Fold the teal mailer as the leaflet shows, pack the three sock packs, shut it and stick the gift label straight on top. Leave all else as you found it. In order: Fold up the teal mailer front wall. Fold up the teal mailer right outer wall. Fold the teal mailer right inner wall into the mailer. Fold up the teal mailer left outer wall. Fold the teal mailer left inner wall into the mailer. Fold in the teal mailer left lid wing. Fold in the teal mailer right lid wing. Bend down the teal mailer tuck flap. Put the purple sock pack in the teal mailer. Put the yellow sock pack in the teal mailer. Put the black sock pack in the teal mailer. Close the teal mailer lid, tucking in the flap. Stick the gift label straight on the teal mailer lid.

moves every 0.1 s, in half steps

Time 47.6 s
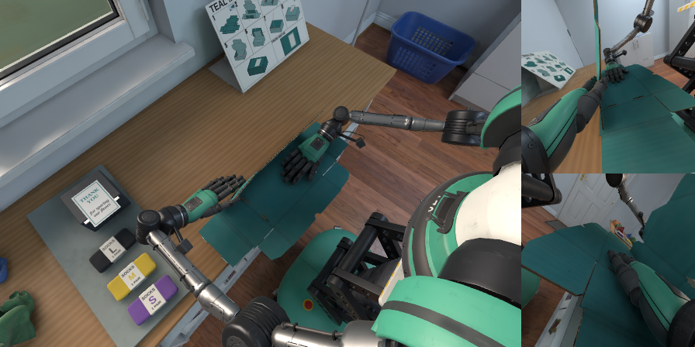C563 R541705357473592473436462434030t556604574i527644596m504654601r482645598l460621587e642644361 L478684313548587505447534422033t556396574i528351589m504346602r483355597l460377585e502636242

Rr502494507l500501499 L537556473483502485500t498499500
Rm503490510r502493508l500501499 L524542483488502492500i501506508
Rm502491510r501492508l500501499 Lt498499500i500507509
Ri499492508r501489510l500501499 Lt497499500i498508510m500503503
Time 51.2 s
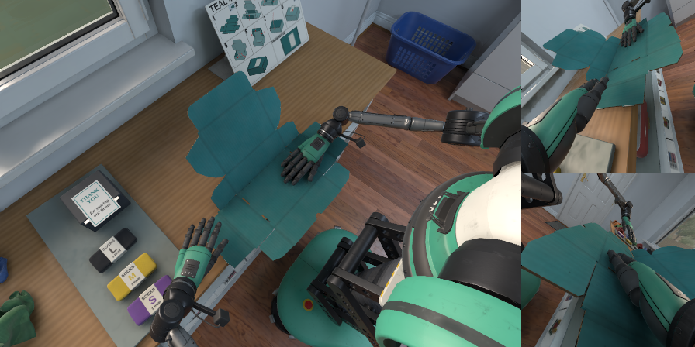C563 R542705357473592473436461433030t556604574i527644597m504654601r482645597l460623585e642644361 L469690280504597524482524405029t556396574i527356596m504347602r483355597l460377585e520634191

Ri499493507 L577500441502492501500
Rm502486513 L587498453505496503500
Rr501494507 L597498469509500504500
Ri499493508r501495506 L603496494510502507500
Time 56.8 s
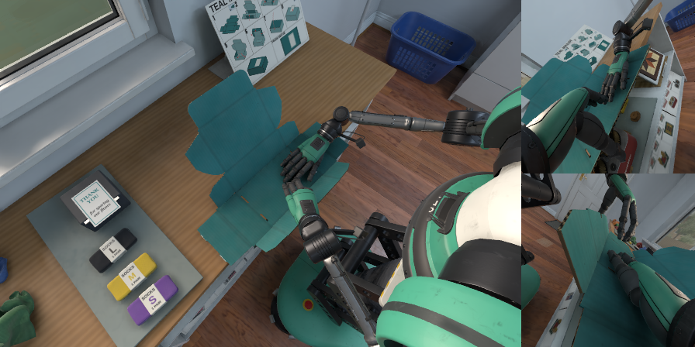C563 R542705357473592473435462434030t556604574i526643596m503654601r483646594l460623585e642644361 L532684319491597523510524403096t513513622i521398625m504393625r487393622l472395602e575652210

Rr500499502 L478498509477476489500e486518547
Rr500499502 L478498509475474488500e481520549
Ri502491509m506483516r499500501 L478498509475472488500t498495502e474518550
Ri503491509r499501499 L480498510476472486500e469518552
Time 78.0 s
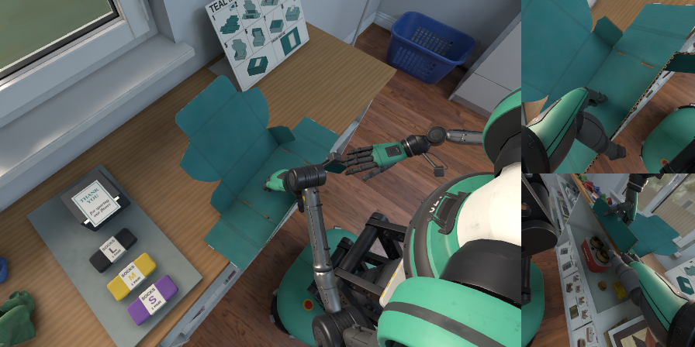C563 R594698354476597497404475487031t556604574i527643597m504657594r482644598l460623585e693616329 L524684325517595475554469422096t516509623i521396625m504393625r487393622l472395602e544659240

Lm498484497
Rm501499503
Rm501499503
Rm501498503
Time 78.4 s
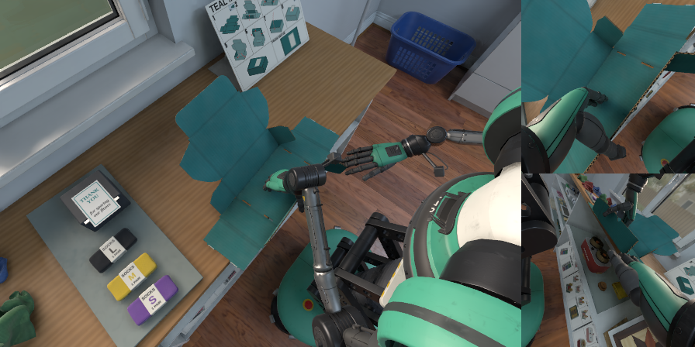C563 R594698354475597497404475487031t556604574i527643597m504657597r482644598l460623585e693616329 L524684325517595475554469422096t516509623i521396625m504393625r487393622l472395602e544659240

Rm501498503 Lt499499500
Rm501499502
Rm501499502
Lm498484498
Rm501498503
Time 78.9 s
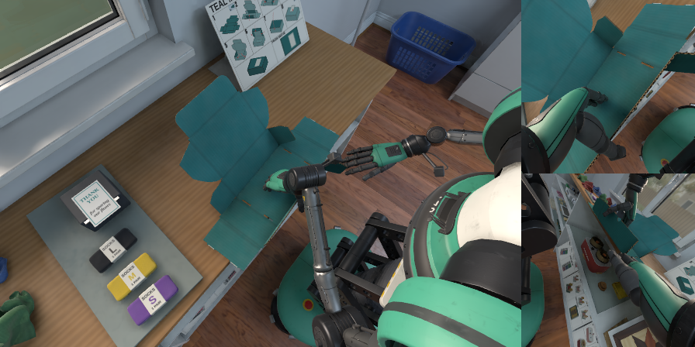C563 R594698354475597497404475487030t556604574i527643597m504655600r482644598l460623585e693616329 L524684325517595475554469422096t516509622i521396625m504393625r487393622l472395602e544659240

Rm501498503
Rm501497504
hold
R507498499499498497500m501498503e502498487
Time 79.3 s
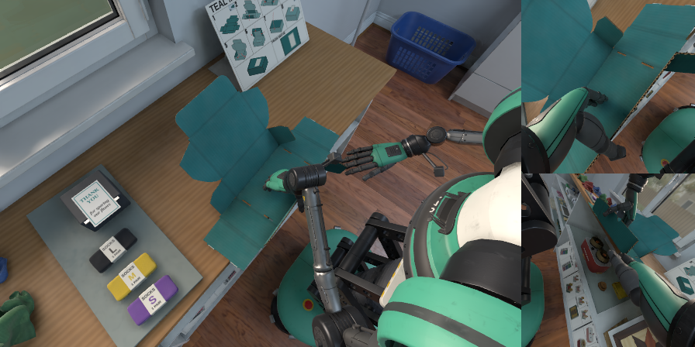C563 R594698354476597497404475487029t556604574i527643597m504653603r482644598l460623585e693616329 L524684325517595475554470422096t516509622i521396625m504394625r487393622l472395602e544659240

R529496490500492496500e505498456 Lt498499500
R535494473500488496500m501499501e502502435
R513494451500488496500m501500500e497510428 Lt498499501
R477492432502490496500m500502498e490516438
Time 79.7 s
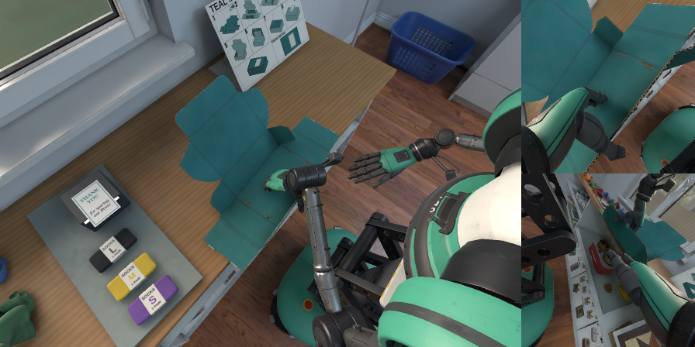C563 R599696346479598496405478480028t556604574i527643597m505650606r482644598l460623585e693616317 L524684325517595475554470422096t515509623i521396625m504394626r487393622l472395602e544659240

R449496422502498496500e484522455
R433498432499504497500m499504495e481532466
R426498465498512499500m499503496 Lt500498500
R437498507500514500500m499501498 Lt500498500m498484496
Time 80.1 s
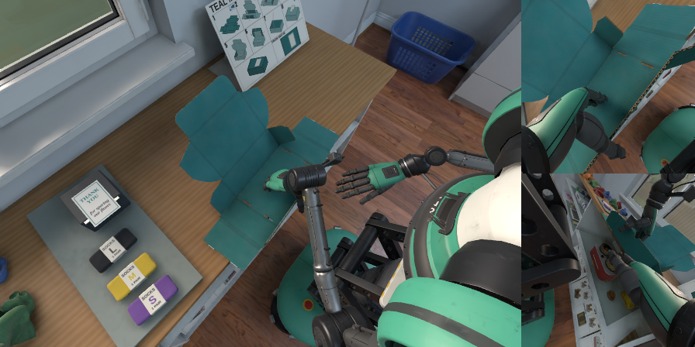C563 R588696334480598496404480482030t556604574i527643597m504654601r482644598l460623585e689623309 L524684325517595475554470422096t515510623i521396625m504393626r487393622l472395602e544659240

R462498553501504498500m500499501
R486498580499494497500
R502500588499486497500 Lm498484497
R510502580499482497500e492510572
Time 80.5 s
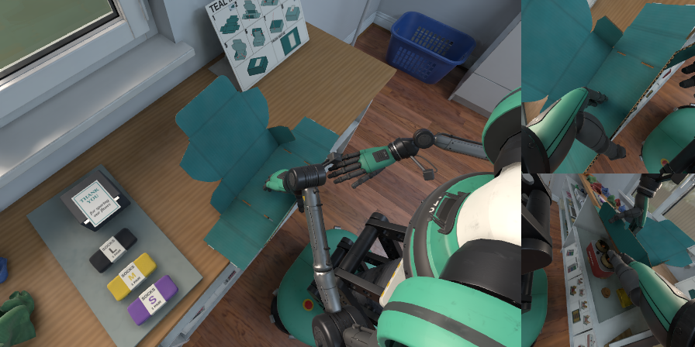C563 R584696349481598496404481479030t556604574i527643597m504653602r482644598l460623585e686630319 L524684325517595475554469422096t515509623i521396625m504393625r487393622l472395602e544659240

R508500575500480500500e489508566
R496500573500478500500
R474502578500470500500
R453504580500464500500 Lm498484498
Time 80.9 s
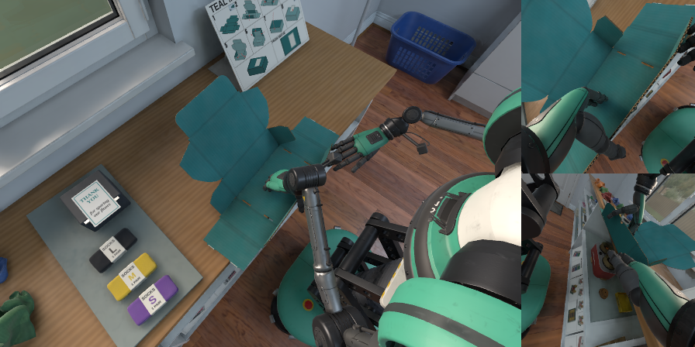C563 R583696362482598493409480464030t556604574i527643597m504653602r482644598l460623585e681633335 L524684325517595475554469422096t515509623i521396625m504393625r487393622l472395602e544658240

R440504580499462502500
R436504569497464501500 Lm498484498
R433504552496468503500m500500499r499501499
R427508532496470505500
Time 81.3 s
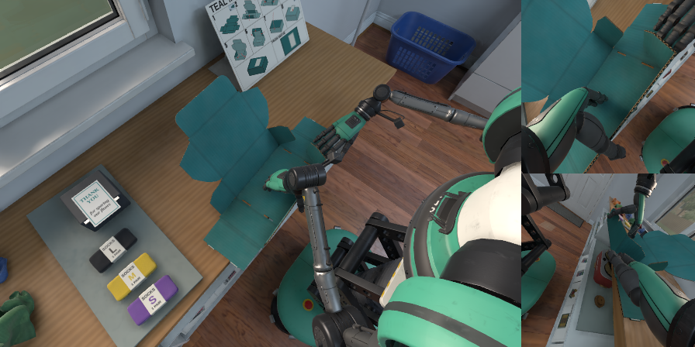C563 R571696375483598487422478442029t556604574i527643597m506652603r482645598l460623585e664638354 L524684325517595475554469422096t515509623i521396625m504394625r487393622l472395602e544658240

R419510512496470505500m498502498
R418510501496472505500m498501499 Lt500499500
R423510494496476505500m498501499
R432510490496480505500m499501499
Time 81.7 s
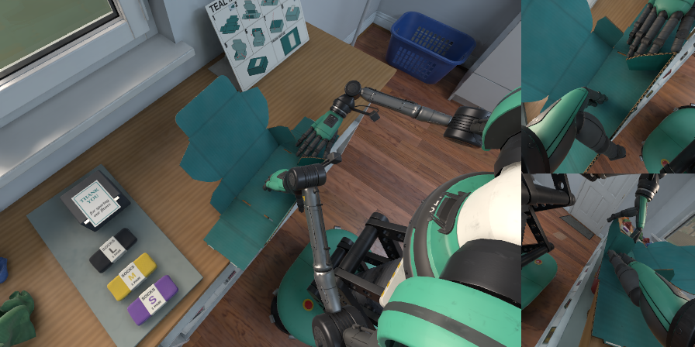C563 R554698375482596479438472427029t556604574i526643597m504653602r482645597l460623585e644643361 L524684325517595475554470422096t515509623i521396625m504394625r487393622l472395602e544658240

R437510483496484505500m500501499
R440510472496492505500m501500500
R443508453497504501500
R461504461500510500500i501501499
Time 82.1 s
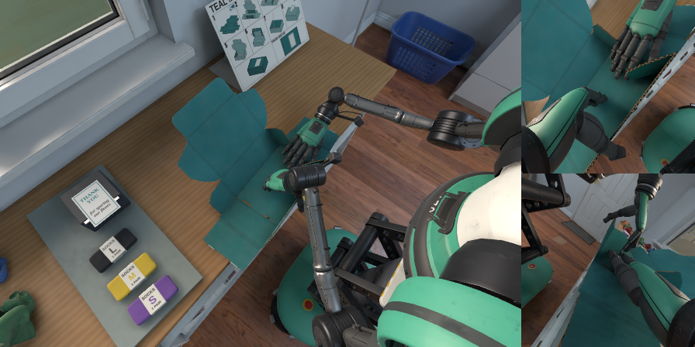C563 R542699367481595475441469426029t556604574i526643597m504654602r482645597l460623585e633646360 L524684325517595475554470422096t516509622i521396625m504394625r487393622l472395602e544658240

R506500510500502500500
R552500558
R579496576504510497500
R590496567504526495500i500499501
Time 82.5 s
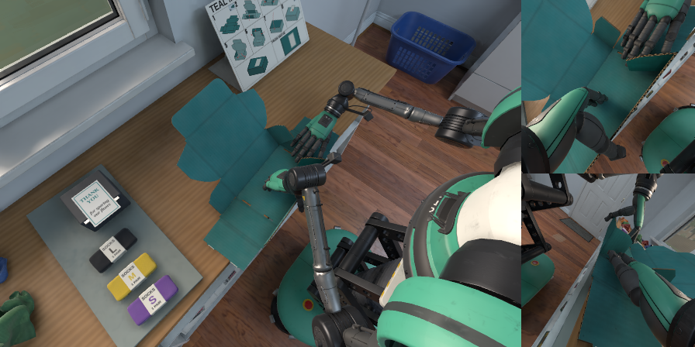C563 R553699377480596478437471428030t556604574i527644596m504654602r482645597l460623585e639644361 L524684325517595475554470422096t516509622i521396625m504394626r487393622l472395602e544658240

R590492558505536494500
R577494557505538494500
R551496564503538495500
R523500573502536496500
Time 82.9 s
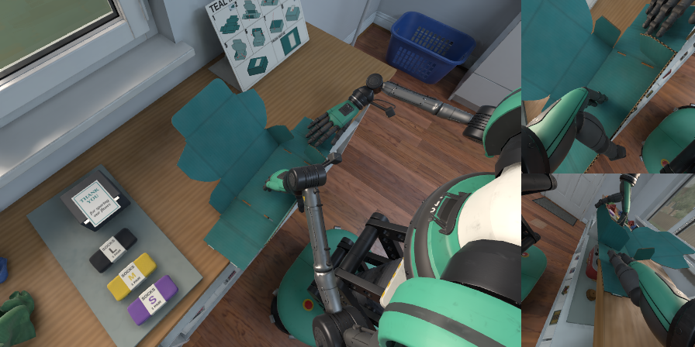C563 R567697388479597486420475445029t556604574i527643597m504654602r482645597l460623585e655640359 L524684325517595475554470422096t516509622i521396625m504393625r487393622l472395602e544658240

R492500578501534498500 Lm498484497
R476500568501526498500
R481502540501514498500
hold
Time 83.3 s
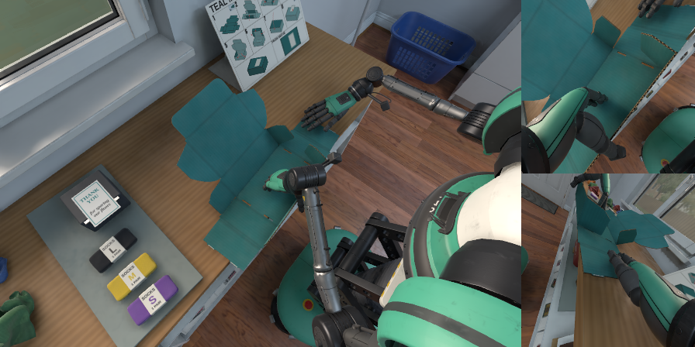C563 R565697401478597490411476461029t556604574i527643597m504654602r482645597l460623585e652640361 L524684325517595475554470422096t516509622i521396625m504394625r487393622l472395602e544658240

R496502503 Lm498483496
hold
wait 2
R495504502
Lm498484497
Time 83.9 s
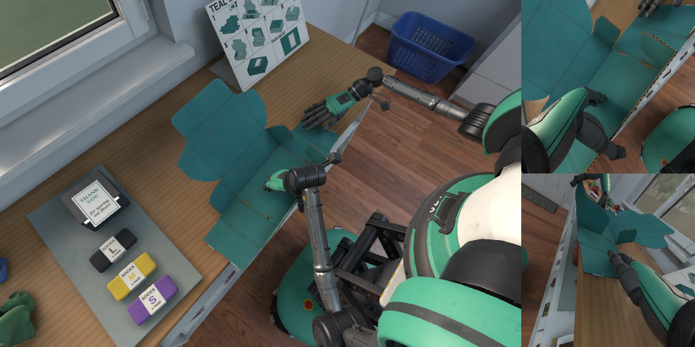C563 R565697401478597491411476460029t556604574i527643597m504654602r482645597l460623585e652640361 L524684325517595475554469422096t516509622i521396625m504393625r487393622l472395602e544658240

hold
R496502503
hold
hold
Lt499499501
Lm498484498
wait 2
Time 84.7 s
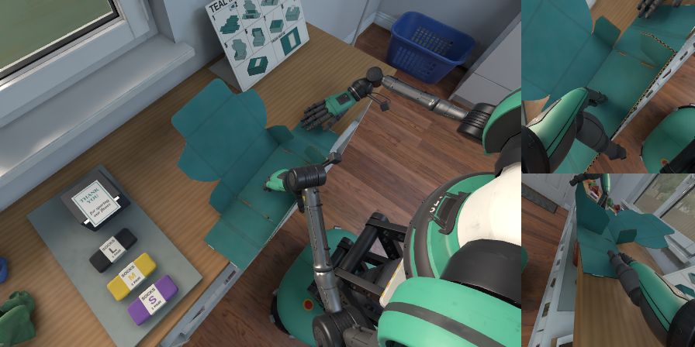C563 R565697401478597491411476460029t556604574i527643597m504654602r482645597l460623585e652640361 L524684325517595475554469422096t515510623i521396625m504393625r487393622l472395602e544658240

hold
hold
hold
Lt499497500m498484497
hold
hold
Lt500499500
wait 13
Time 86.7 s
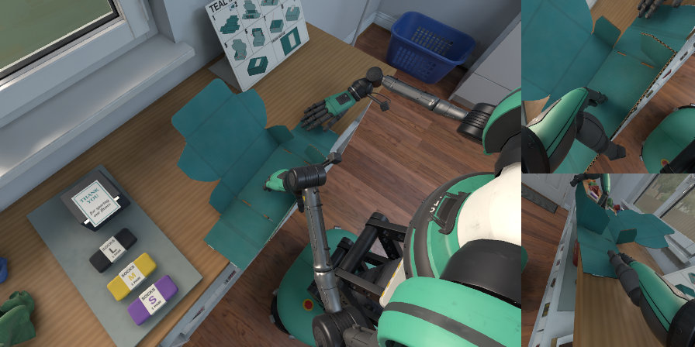C563 R565697401478597490411476460029t556604574i527643597m504654602r482645597l460623585e652640361 L524684325517595475554470422096t515509623i521396625m504394625r487393622l472395602e544658240

hold
hold
hold
hold
hold
hold
Lm498484496
Lt500499500
hold
hold
Lm498485498
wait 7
Lm498485499
R496502503
R482502518499504497500
R464502538501508494500 Lm498485498
